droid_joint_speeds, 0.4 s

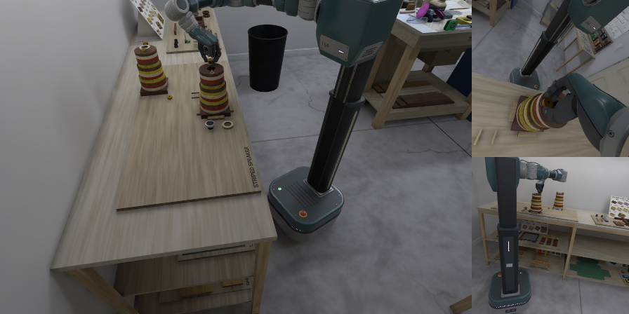R joints 89 66 -87 86 122 -109 -113, 437 -330 1100, 0 -1 -100, -76 65 0, 16, tips 14 31 124, 24 62 125, 6 61 124, -9 40 62, -21 39 56. Torso joints 789. Base. Camera 891 630 1584, -36 -60 -71, -85 52 -1

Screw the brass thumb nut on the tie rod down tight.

[-0.13, 0.57, 0.14, 0.43, 0.08, 1.06, 1.49, 0.99, 0.001, -0.001, -0.001, 0.000, 0.000, 0.000, 0.000, 0.000, 0.000, -0.001, 0.000, -0.008, -0.001, 0.001, -0.007, 0.000, 0.000, 0.000, 0.000]
